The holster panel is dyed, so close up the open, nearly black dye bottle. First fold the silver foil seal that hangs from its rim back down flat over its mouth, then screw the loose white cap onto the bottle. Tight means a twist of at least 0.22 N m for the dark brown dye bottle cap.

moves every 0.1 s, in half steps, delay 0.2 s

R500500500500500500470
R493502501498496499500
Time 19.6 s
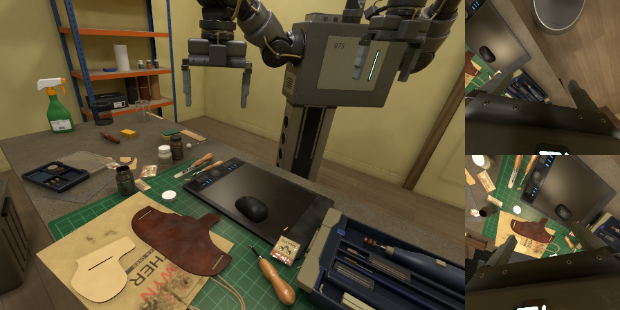C528 R490538376500600500600500508110e470451434 L588522396500600500600500508110e645433429

R481508502496492498500
R459518507495482496500
R431530509492472494500
R410540512486462493500
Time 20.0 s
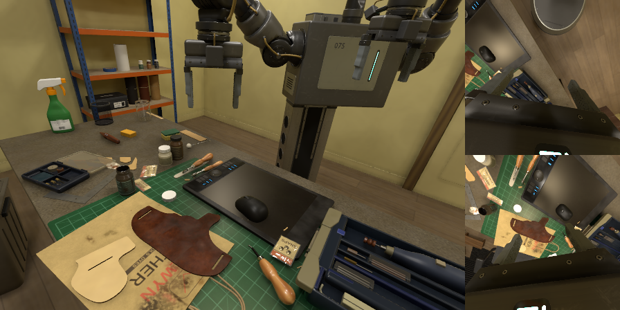C528 R487539376501600498599499512081e469452435 L588522396500600500600500508110e645433429

R394548513484456492500
R388550515481454493500
R387550514480454495500
R387548514479452497500
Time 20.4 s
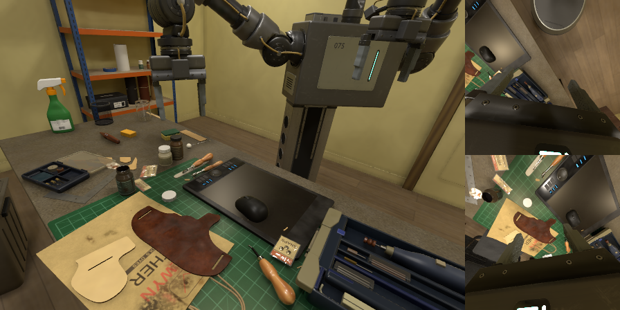C528 R468548379509599490592496539080e457462445 L588522396500600500600500508110e645433428

R387548514479452498500
R388548515478454500500e480542528
R386550516477454502500
R388546515477456502500
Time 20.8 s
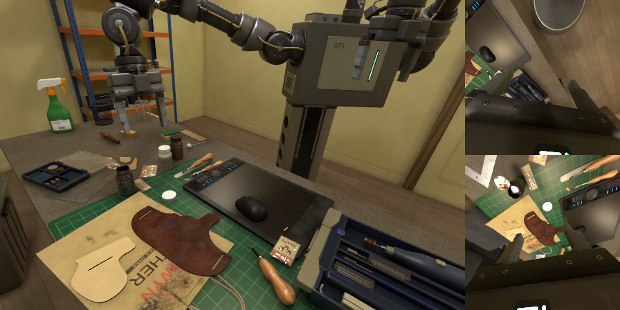C528 R445558382518596479573501568080e447477455 L588522396500600500600500508110e645433428

R394544513477458502500
R406538510478464505500
R422530509480472504500
R444520506485480504500
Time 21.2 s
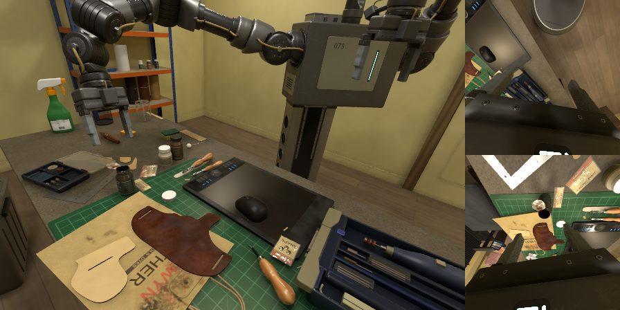C528 R422568385525592470548515587080e445484455 L588522396500600500600500508110e645433429

R465512503492488503500
R482506500495494502500
R493502501
hold
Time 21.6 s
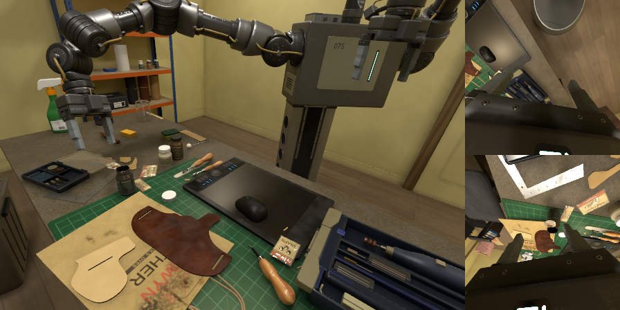C528 R412572386528590466536523590080e444490451 L588522396500600500600500508110e645433429

hold
hold
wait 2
R503498499
hold
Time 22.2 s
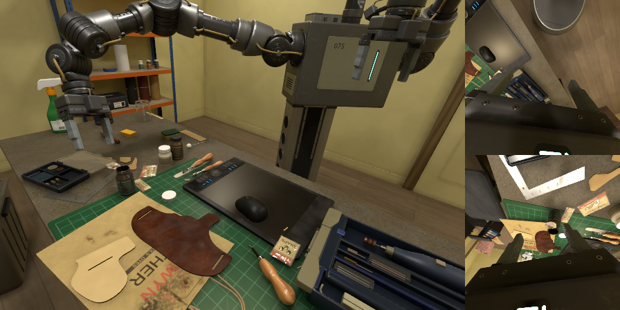C528 R411573386528589465536524590080e444490451 L588522396500600500600500508110e645433429

hold
R500502500500500500460
R500516500500500500460
R502534501500500500460
R503554499500500500460
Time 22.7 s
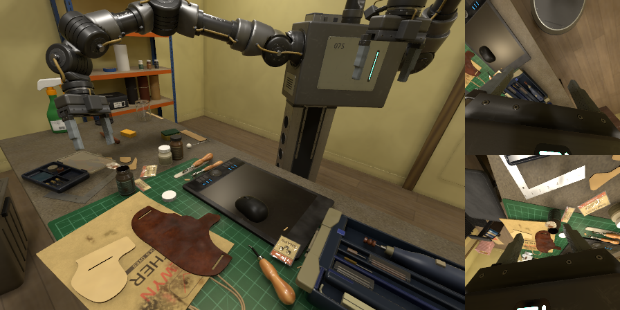C528 R411572386528589465536524590080e444490451 L588522396500600500600500508110e645433429

R505568498500500500460
R507568499500500500460
R510556498
R515530496
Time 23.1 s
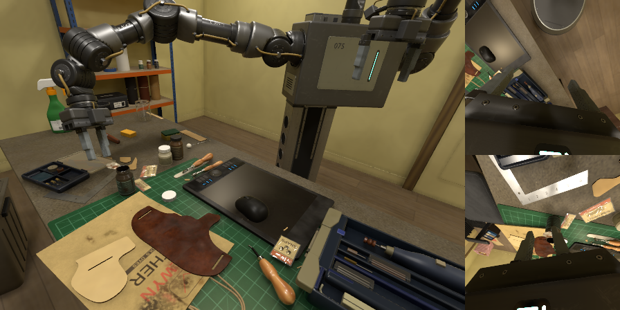C528 R412583385528590465535524590027e443496450 L588522396500600500600500508110e645433429

R521502494
R516476494
R512464497502500501500
R512460497506498505500
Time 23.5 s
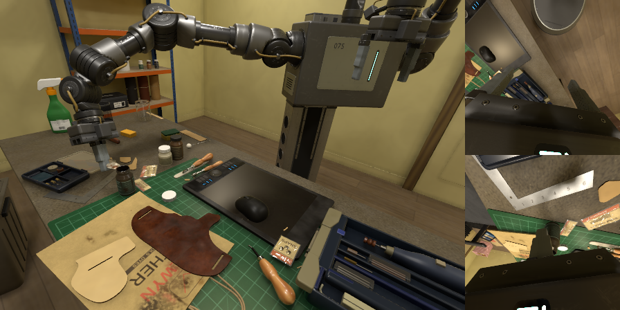C528 R415590385528589465535524590000e442500450 L588522396500600500600500508110e645433429

R517466497513496511500
R525476494519496516500
R533488492523496520500
R537500493527496522500
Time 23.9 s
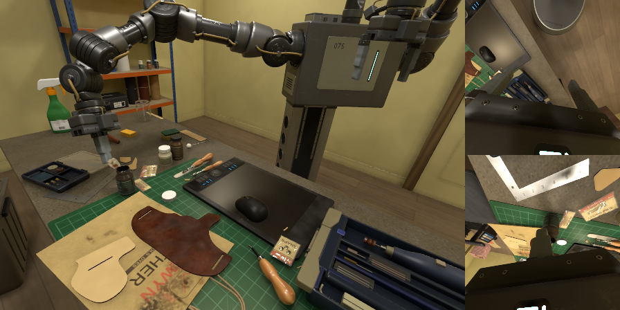C528 R417583384525592469533522592000e443493450 L588522396500600500600500508110e645433429

R534510494529496523500
R529514494525496521500
R525514494522498519500
R517514497515498514500
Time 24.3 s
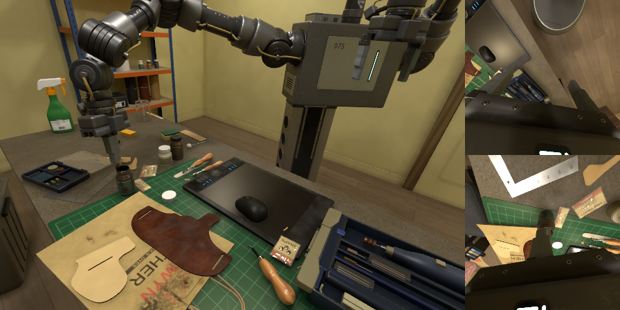C528 R424582383510599488528509595000e448484440 L588522396500600500600500508110e645433429

R510512498510500507500
R503508499504500502500
hold
hold
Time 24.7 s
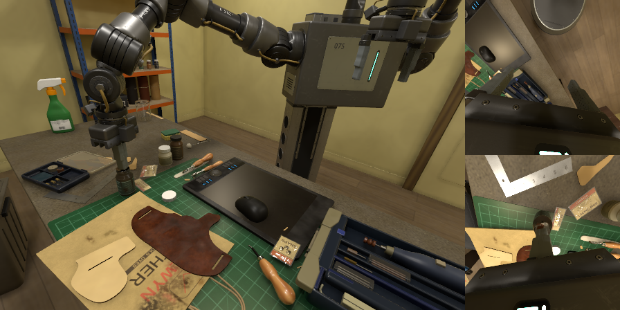C528 R428585382500600500527500596000e453482431 L588522396500600500600500508110e645433429

hold
R500488500500494500500
R502476501500488500500
R509460500500478500500
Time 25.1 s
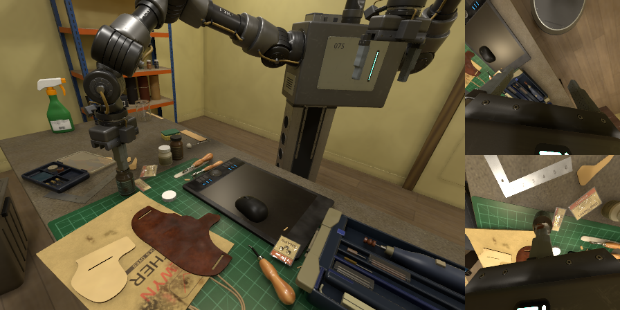C528 R428586382500600500527500596000e453482430 L588522396500600500600500508110e645433429

R521454499500466500540
R546466493500454500540
R570484489500444500540
R581496488500440500540
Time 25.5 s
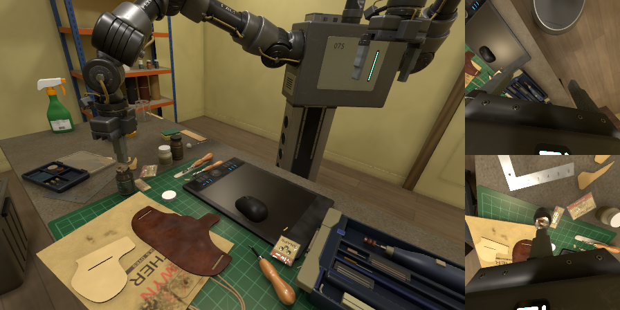C528 R430579382500600500511500599000e455476431 L588522396500600500600500508110e645433429

R587500486500438500533
R583506489500438500500
R574516489500438500500
R557538492501440498500
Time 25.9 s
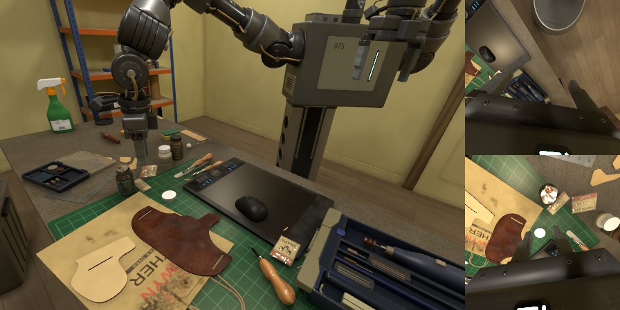C528 R446577379500600500469500595049e459469430 L588522396500600500600500508110e645433429

R536558495501446498500
R515564496500458500500
R504558500498468499500
R502540501498480499500
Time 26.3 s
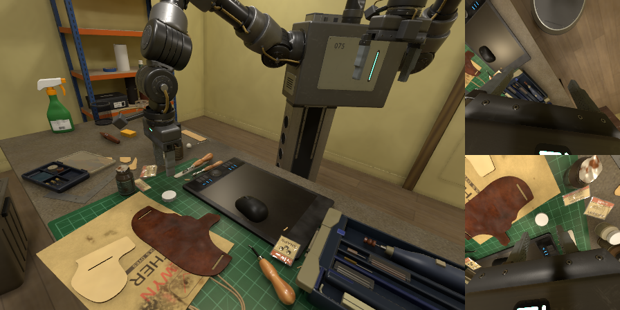C528 R458584377500600500432500573053e463470423 L588522396500600500600500508110e645433429

R500522500500488500500
R500508500500494500500
hold
hold
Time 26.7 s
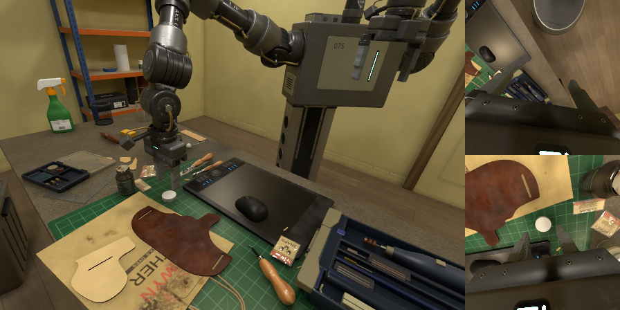C528 R458594377500600500420500561053e463475419 L588522396500600500600500508110e645433429

hold
hold
R502514501
R501528503
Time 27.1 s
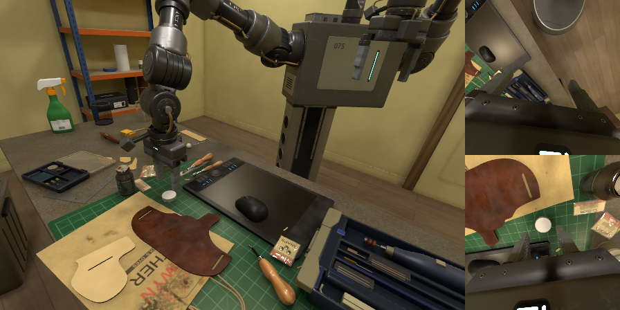C528 R458594377500600500420500560053e462476419 L588522396500600500600500508110e645433429

R498542504
R498546499
R500540500
R502526501
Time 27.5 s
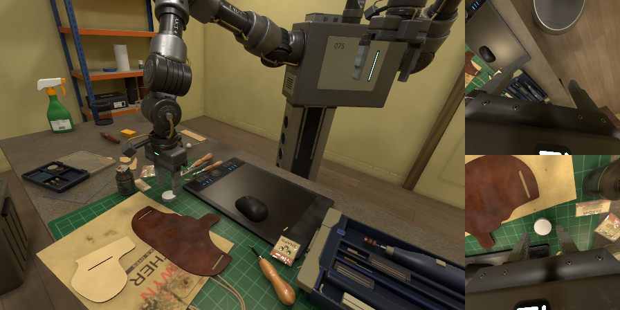C528 R458599378500600500420500560053e462479417 L588522396500600500600500508110e645433429

R502512501
hold
hold
R500500500500500500460
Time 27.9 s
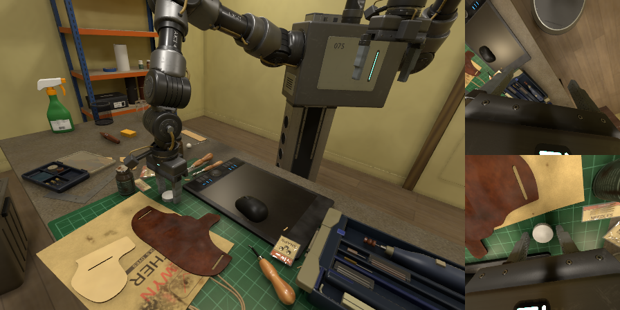C528 R459605378500600500420500560053e462484415 L588522396500600500600500508110e645433429

R500500500500500500460
R500498500500500500460
R500498500500500500490
R500500500500500500490
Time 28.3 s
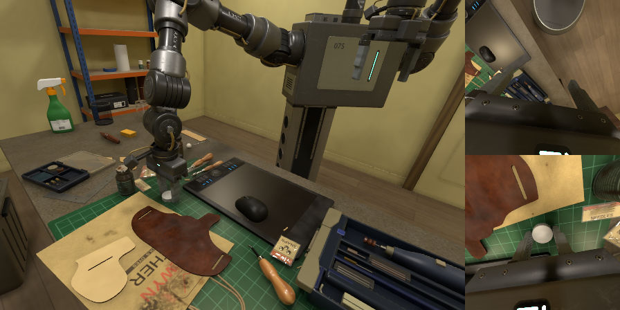C528 R458605378500600500420500560039e462484415 L588522396500600500600500508110e645433429

R500500500500500500490
hold
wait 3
R500486500500494500500
R497470501500486500500e506472505
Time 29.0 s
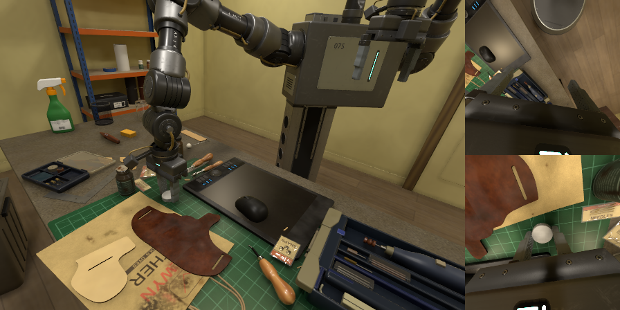C528 R458605378500600500420500560038e462484415 L588522396500600500600500508110e645433429

R493442501500474500500
R489418504500462500500
R485400504500452500500
R477398507502444501500
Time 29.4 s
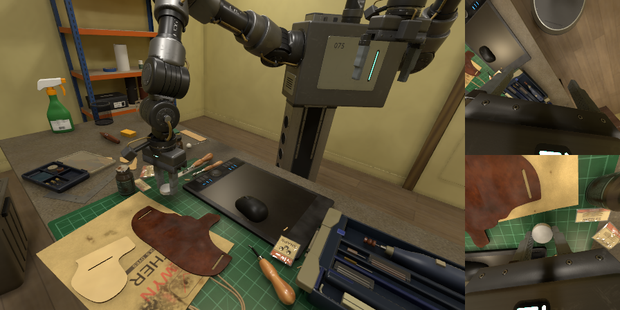C528 R457597378500600500413500548038e463479416 L588522396500600500600500508110e645433429

R452420512502440501500
R427450518500436500500
R409482523501438498500
R402498523500442500500
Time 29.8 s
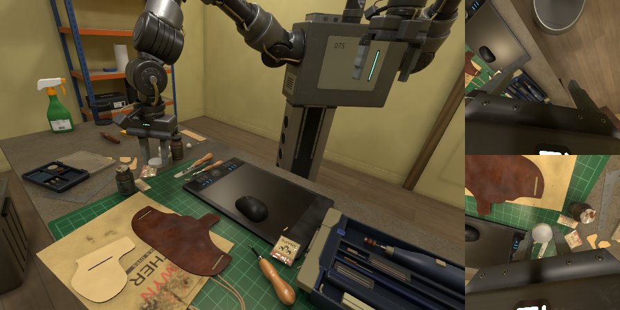C528 R450578380500600500400500510038e466464423 L588522396500600500600500508110e645433428

R413504522500450500500
R434502517499460502500
R455500511501474503500
R474500507502484501500
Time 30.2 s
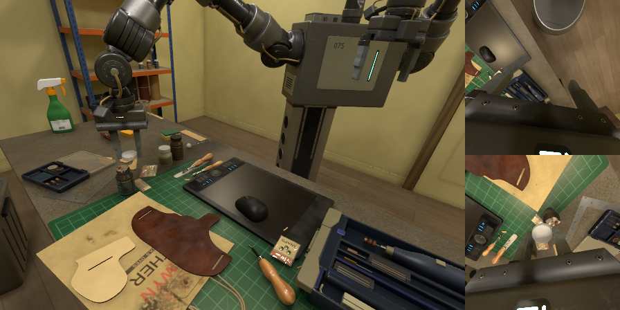C528 R431577384501600500404501471038e463466426 L588522396500600500600500508110e645433429

R489500504500492500500
hold
R500500500
hold
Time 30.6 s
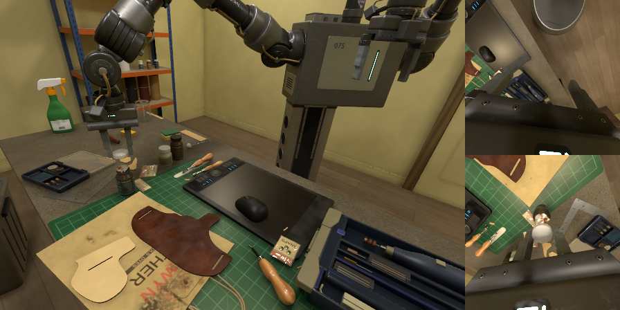C528 R426578386500600500408500460038e462467425 L588522396500600500600500508110e645433429

hold
hold
R503510493
R507520486
R506528483
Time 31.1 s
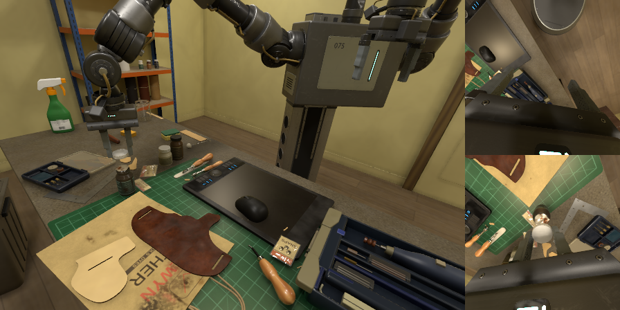C528 R426578385500600500408500461038e462467425 L588522396500600500600500508110e645433429

R504530487
R503528493
R504520497
R501514498
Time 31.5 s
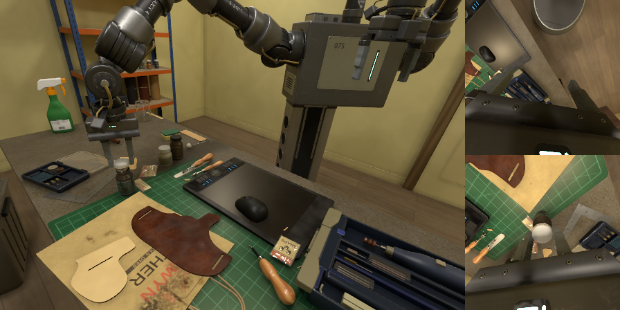C528 R427584382500600500408500461038e462472422 L588522396500600500600500508110e645433429

R500512500
hold
hold
hold
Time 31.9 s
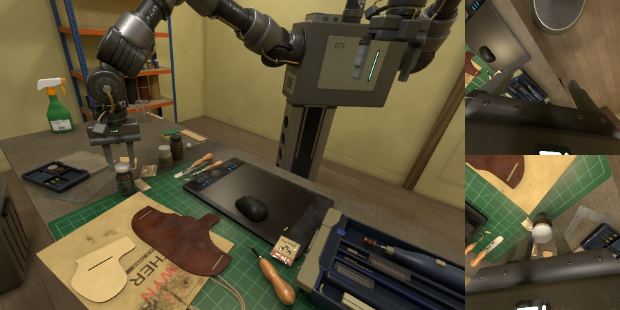C528 R427586382499600500408499461038e462474421 L588522396500600500600500508110e645433429

R500512500
R500514500498504499500
R500514500499526497500
R499512502499552497500
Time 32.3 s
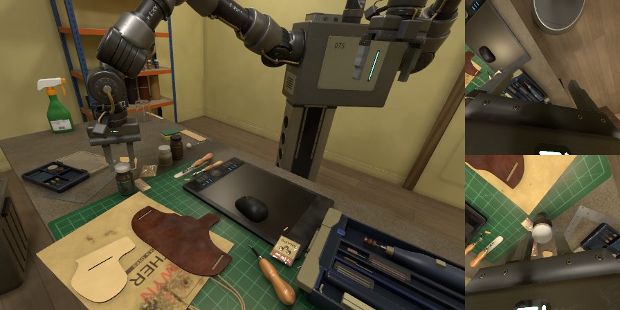C528 R427586382499600500408499461038e462474421 L588522396500600500600500508110e645433428

R501514503499582497500
R501514503501598498500
R501512503499606497500
R502512501499608497500
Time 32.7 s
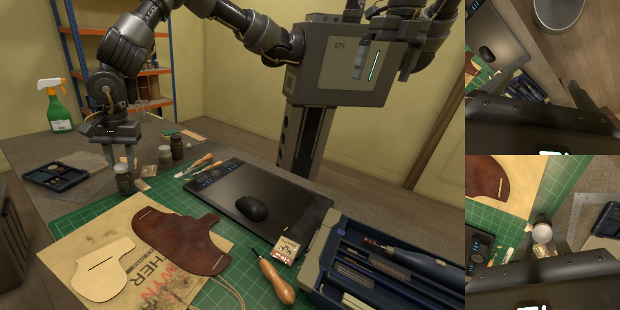C528 R427586382499600500400499503038e460475423 L588522396500600500600500508110e645433428

R502512501499610497500
R500510500500612500500
R499512502500610500500
R497512501500608500500
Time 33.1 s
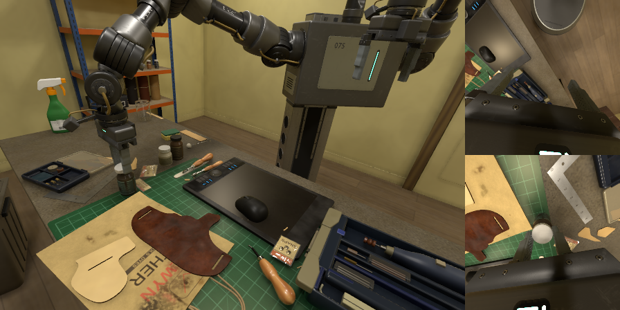C528 R428586382500600500431500572038e455479428 L588522396500600500600500508110e645433429

R497512501500610500500
R497512501500610500500
R498512504502610501500
R499508502500608500500
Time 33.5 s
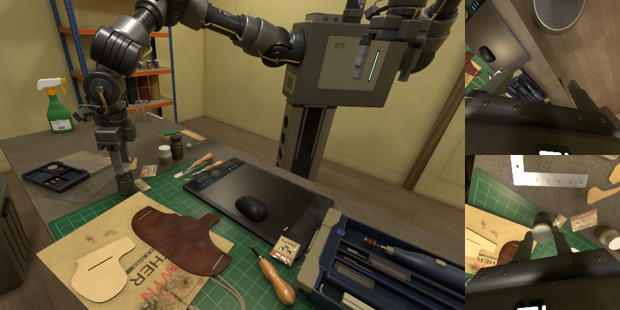C528 R428587382500600499501501600039e452484431 L588522396500600500600500508110e645433429

R499508502500608500500
R499508502501610498500
R499508502503610499500
R500508500502608501500
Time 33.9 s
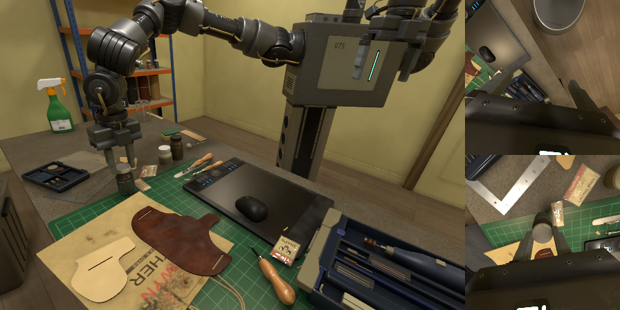C528 R428587382500600499571501570038e449489434 L588522396500600500600500508110e645433429

R501508503500608500500
R501508503501608498500
R499508502501610498500
R499508502501606498500
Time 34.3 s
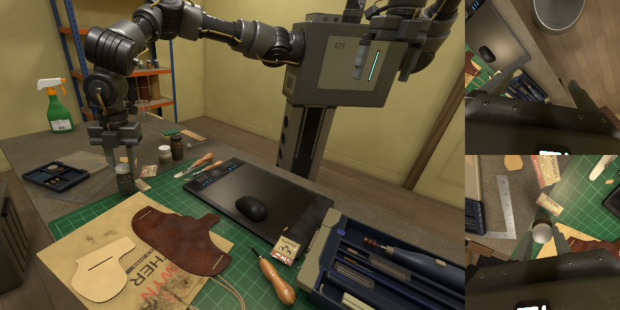C528 R428587382499600499600501500038e448493435 L588522396500600500600500508110e645433429

R499508502500590500500
R499508502501572498500
R499508502501542498500
hold
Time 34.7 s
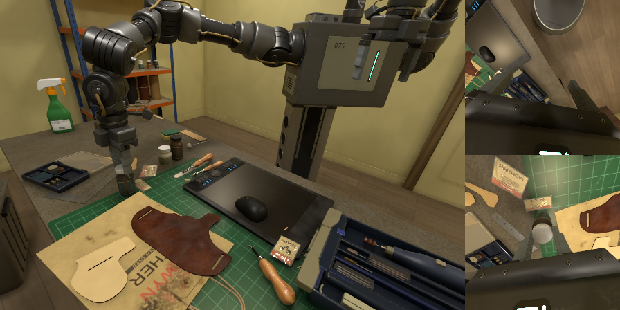C528 R428587382499600500577500436038e447495436 L588522396500600500600500508110e645433429

hold
hold
hold
hold
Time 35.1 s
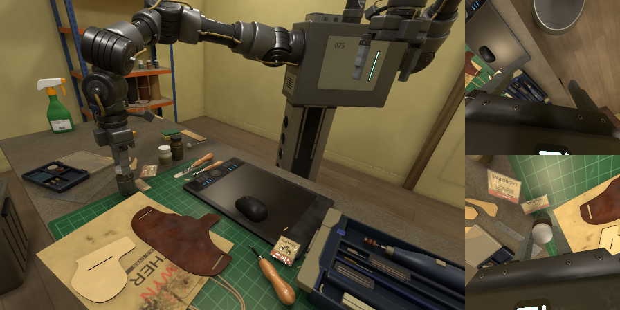C528 R427587382500600500569500427038e447496436 L588522396500600500600500508110e645433429

hold
hold
hold
hold
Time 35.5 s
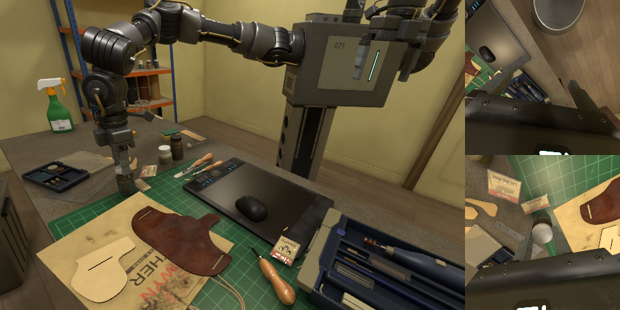C528 R427587382500600500568500427038e447496436 L588522396500600500600500508110e645433429

hold
hold
hold
R502494501500496500500 L490506497499494506460
